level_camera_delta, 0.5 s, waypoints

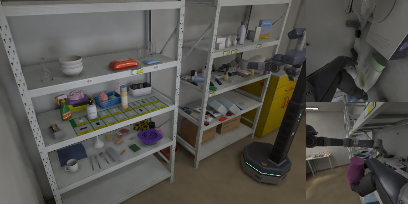R 1324 780 2312, -26 61 -75, -94 -34 5, 29, tips 15 25 124, 24 68 125, 6 68 125, -10 43 56, -22 42 51. L 850 880 2434, -55 76 -33, 51 0 -86, 90, tips 15 6 125, 24 -99 126, 6 -99 126, -10 -40 66, -22 -40 59. Base. Camera 942, 0 47 88, 100 0 0

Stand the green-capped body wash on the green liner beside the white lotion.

R499499500500500500485t503525493i498488497m500489496r500500500l501499500 L469541483501501500499t500500500i500500500m500500500r500500500l501500500 B500500500
